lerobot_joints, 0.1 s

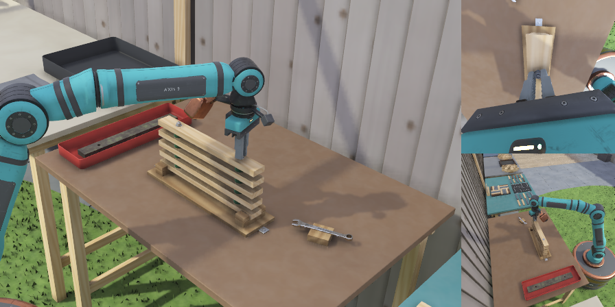R joints 41 17 73 0 90 -134, 637 -507 211, -1 0 -100, -100 -5 1, 12. Camera -587 -1222 1052, 73 45 -51, 54 -84 3
{"j1.pos": 41.3, "j2.pos": 16.9, "j3.pos": 73.3, "j4.pos": -0.3, "j5.pos": 89.9, "j6.pos": -133.9, "grip.pos": 11}

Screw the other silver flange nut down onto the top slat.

{"j1.pos": 41.3, "j2.pos": 16.8, "j3.pos": 73.6, "j4.pos": -0.1, "j5.pos": 89.4, "j6.pos": -100.1, "grip.pos": 7}
